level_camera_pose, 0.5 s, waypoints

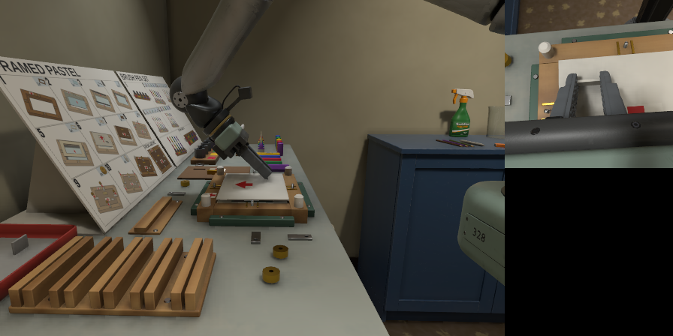R 27 168 681, 71 71 -2, -3 0 -100, 25. Base. Camera 219, 0 23 97, 100 0 0
R507542420571571498497500400025 B500500500

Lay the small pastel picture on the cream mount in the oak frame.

R507545420570571498498500400000
